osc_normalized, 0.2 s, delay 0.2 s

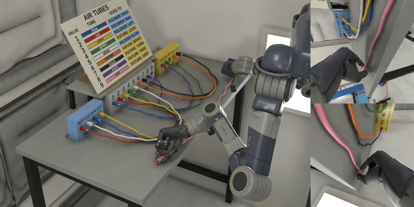R 403 -370 16, -9 -76 -64, 99 -11 0, 0, tips 15 36 124, 16 59 125, 6 44 65, -10 41 57, -21 41 52. L 401 327 17, 9 76 -65, -99 12 0, 0, tips 15 -36 124, 16 -59 126, 7 -44 65, -10 -41 57, -21 -40 52. Base. Camera -170 1330 933, 44 -74 -52, -87 -50 -1

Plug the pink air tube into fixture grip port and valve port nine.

[0.000, 0.000, 0.000, 0.000, 0.000, 0.000, 1.00, 0.000, -0.007, 0.000, -0.001, 0.006, 0.000, 0.000, 0.006, 0.001, 0.000, 0.000, 0.000, 0.000, 0.000, 0.000, -0.005, 0.004, 0.005, 0.000, 0.000, 0.000, 1.00, 0.000, 0.007, 0.000, 0.001, -0.007, 0.000, 0.000, 0.000, 0.000, 0.001, -0.014, -0.007, -0.002, -0.005, -0.007, 0.000, 0.000, 0.000]
